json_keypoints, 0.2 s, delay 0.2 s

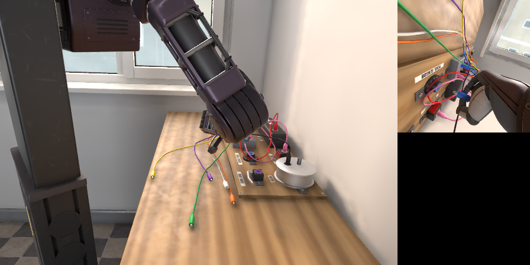R 464 -135 101, 78 -44 -45, 49 87 -1, 0, tips 14 30 89, 15 48 91, 5 38 53, -9 36 47, -18 35 42. Base. Camera -185 -641 420, 60 71 -36, 77 -64 3
{"arm": {"points": [370.5, -82.6, 154.7, 458.8, -144.3, 100.8, 468.7, -126.6, 100.6], "thumb": [14.1, 30.1, 89.2], "index": [15.5, 48.3, 90.8], "middle": [5.1, 37.7, 52.6], "ring": [-8.8, 35.6, 47.1], "little": [-18.3, 35.2, 42.4]}, "base": [0.0, 0.0, 0.000]}

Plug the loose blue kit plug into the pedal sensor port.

{"arm": {"points": [403.2, -79.1, 126.4, 492.0, -147.1, 81.6, 502.9, -130.4, 82.5], "thumb": [18.7, 54.9, 71.2], "index": [21.2, 24.7, 71.6], "middle": [5.1, 37.3, 53.2], "ring": [-8.5, 35.3, 47.4], "little": [-17.9, 35.2, 42.3]}}
